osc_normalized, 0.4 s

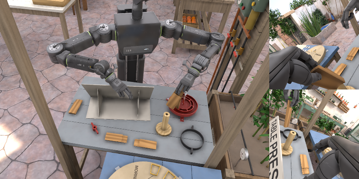R 452 -140 1016, 6 28 -96, 80 55 22, 69, tips 13 -1 105, 20 81 106, 5 80 105, -8 34 55, -18 33 50. L 504 148 1045, 12 -34 -93, -67 66 -33, 2, tips 13 -32 105, 19 -47 105, 5 -47 106, -9 -36 47, -18 -35 43. Base. Camera 1250 -279 1837, -70 17 -69, 20 98 3

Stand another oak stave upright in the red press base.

[0.000, 0.000, 0.000, 0.000, 0.000, 0.000, -0.72, 0.000, 0.000, 0.000, 0.000, 0.000, 0.000, 0.000, 0.000, 0.000, 0.000, 0.000, 0.000, 0.001, -0.001, 0.007, -0.038, 0.271, -0.297, 0.205, 0.302, 0.247, 1.00, 0.000, 0.000, 0.000, 0.000, 0.000, 0.000, 0.000, 0.000, 0.000, 0.000, 0.000, 0.000, 0.000, 0.000, 0.000, 0.000, 0.000, 0.000]
